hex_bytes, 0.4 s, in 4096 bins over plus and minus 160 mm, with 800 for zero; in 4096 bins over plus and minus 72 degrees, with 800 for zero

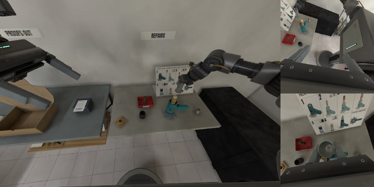R 307 441 554, -8 84 54, 99 0 15, 41. L -195 152 177, 74 67 -8, 1 -13 -99, 110. Base. Camera 1495, 0 71 71, 100 0 0

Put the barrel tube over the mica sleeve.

67F5F362E8167FA7DEB89800800800800800800000800800800
